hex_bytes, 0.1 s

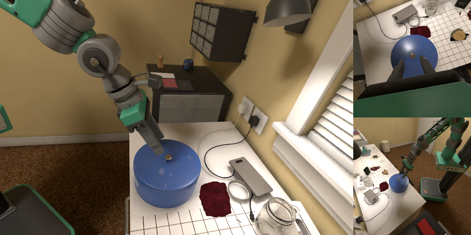R -10 347 395, 50 87 4, 8 0 -100, 50. Camera 503, 6 55 83, 99 -12 0

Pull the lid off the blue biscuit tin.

80C8028637F58417FBACE
